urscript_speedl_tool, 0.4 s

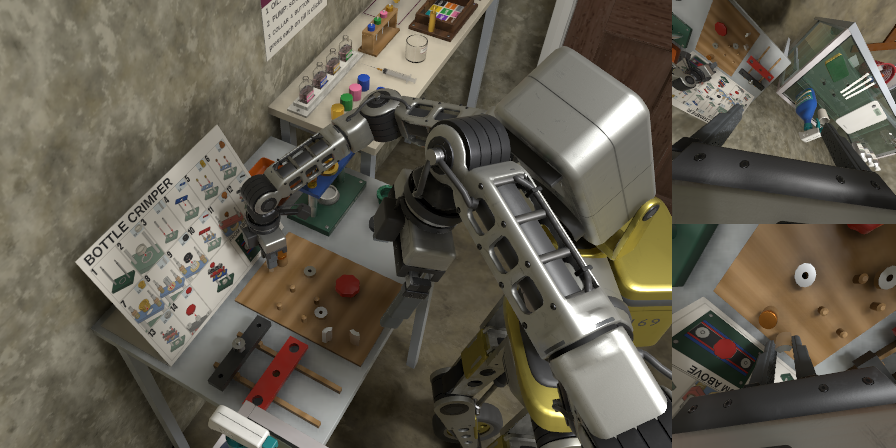R -150 1107 804, -1 100 0, 48 1 -88, 23. L 59 604 415, -29 96 0, 3 1 -100, 110. Base. Camera 1953, 0 78 63, 100 0 0

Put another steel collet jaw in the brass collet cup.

speedl(in_tool([0.105, -0.021, -0.185, -0.01, 0.00, -0.29]), a=5) # right
rq_move(228) # right
speedl(in_tool([0.000, 0.000, 0.000, 0.00, 0.00, 0.00]), a=5) # left
rq_move(0) # left
set_base([0.000, 0.000, 0.000])
